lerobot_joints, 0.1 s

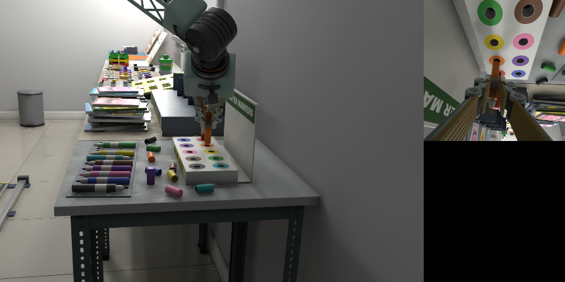R joints 26 75 47 45 77 57, 1034 -224 118, 14 70 -71, -98 19 0, 16. Torso joints 194. Base. Camera 823 -1379 388, 18 94 -27, 98 -18 4
{"j1.pos": 25.6, "j2.pos": 75.0, "j3.pos": 46.9, "j4.pos": 44.6, "j5.pos": 77.2, "j6.pos": 57.5, "grip.pos": 9, "t1.pos": 193.9, "forward.pos": 0.0, "left.pos": 0.0, "turn_left.pos": 0.0}

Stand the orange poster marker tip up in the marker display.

{"j1.pos": 25.6, "j2.pos": 75.3, "j3.pos": 46.7, "j4.pos": 44.7, "j5.pos": 77.1, "j6.pos": 57.3, "grip.pos": 0, "t1.pos": 193.8, "forward.pos": 0.0, "left.pos": -0.1, "turn_left.pos": 0.0}
